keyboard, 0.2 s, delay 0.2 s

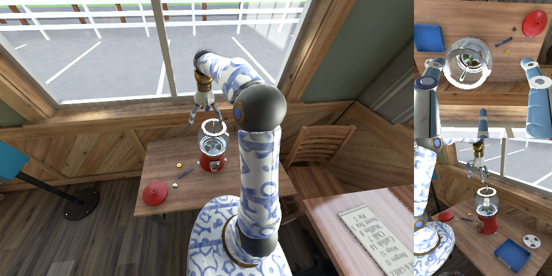R -12 440 525, -1 100 0, -93 0 36, 142, tips 0 -82 147, 71 41 147, -71 41 147. Base. Head -7 49. Camera 882, 0 75 66, 100 0 0

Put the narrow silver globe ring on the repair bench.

> d13 f17 w6 q1
